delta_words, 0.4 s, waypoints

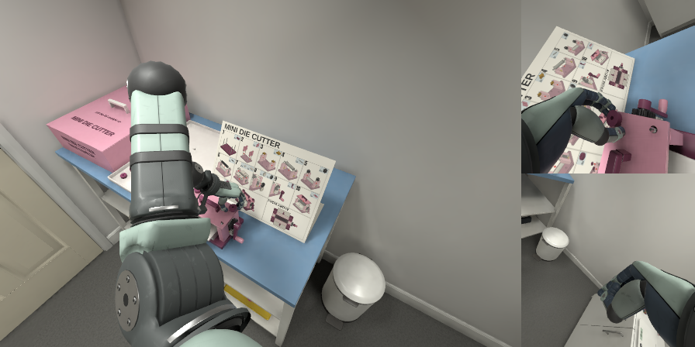R 516 511 -217, 0 100 -1, 55 1 83, 0, tips 18 37 68, 15 38 104, 5 37 62, -9 34 56. L -91 633 462, 0 100 0, -93 0 -36, 29, tips 13 -18 104, 20 -59 105, 5 -59 105, -9 -34 55. Base. Head 54 46. Camera 754, 0 72 70, 100 0 0

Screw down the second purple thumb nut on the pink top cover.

R right 1t501500500i499501500m500500500r500500500 L up 1 away 1 tipaway 1 ccw 32 close 9t500494500i500501500m500502500r500500500 B500500500 E500500
